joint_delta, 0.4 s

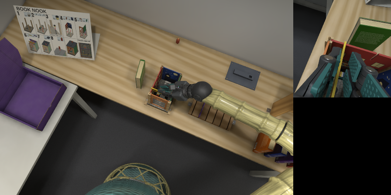R joints 87 50 77 120 93 36 -18, 635 -8 226, 9 68 -73, 99 -14 0, 16. Torso joints 764. Base. Camera 251 -23 1332, 28 8 -96, 27 -96 0

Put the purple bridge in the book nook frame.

R528566491549427499628502 B500500500
